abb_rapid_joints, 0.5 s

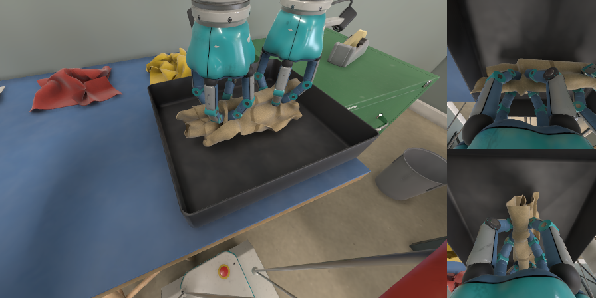R joints 50 60 -62 126 70 -88 -61, 345 -241 69, 0 0 -100, -69 72 1, 16, tips 0 -15 122, 12 0 122, 0 14 122, -14 0 122. L joints 79 -4 -75 74 -107 87 45, 344 -126 72, 0 0 -100, 69 -72 0, 13, tips 0 16 121, 10 0 122, 0 -10 122, -14 0 122. Torso joints 467. Base. Head -26 52. Camera 145 -33 253, 56 -27 -78, -44 -90 0
T_ROB_R: MoveAbsJ [49.8,60.0,-61.8,125.7,70.0,-87.9,-60.8], vmax, fine, tool0;
T_ROB_R: g_MoveTo 15.9;
T_ROB_R: Set_thumb [0.0,-15.4,121.8];
T_ROB_R: Set_index [11.5,0.0,122.1];
T_ROB_R: Set_middle [0.0,13.9,122.4];
T_ROB_R: Set_ring [-14.0,0.0,122.5];
T_ROB_L: MoveAbsJ [78.6,-3.5,-75.4,73.6,-107.3,87.4,44.8], vmax, fine, tool0;
T_ROB_L: g_MoveTo 12.8;
T_ROB_L: Set_thumb [0.0,16.3,121.3];
T_ROB_L: Set_index [9.8,0.0,121.7];
T_ROB_L: Set_middle [0.0,-9.9,121.6];
T_ROB_L: Set_ring [-13.9,0.0,121.9];
Set_torso [466.9];
Set_base [0.0,0.0,0.0];
Set_head [-25.8,51.6];

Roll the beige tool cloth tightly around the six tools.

T_ROB_R: MoveAbsJ [51.7,60.7,-60.3,125.9,72.9,-89.2,-61.0], vmax, fine, tool0;
T_ROB_R: g_MoveTo 13.9;
T_ROB_R: Set_thumb [0.0,-14.6,122.1];
T_ROB_R: Set_index [8.8,0.0,121.4];
T_ROB_R: Set_middle [0.0,11.5,121.4];
T_ROB_R: Set_ring [-10.5,0.0,121.5];
T_ROB_L: MoveAbsJ [80.3,-2.9,-73.8,73.7,-105.9,88.8,44.4], vmax, fine, tool0;
T_ROB_L: g_MoveTo 0.6;
T_ROB_L: Set_thumb [0.0,4.9,115.5];
T_ROB_L: Set_index [-10.7,0.0,108.5];
T_ROB_L: Set_middle [0.0,9.5,108.5];
T_ROB_L: Set_ring [6.3,0.0,109.8];
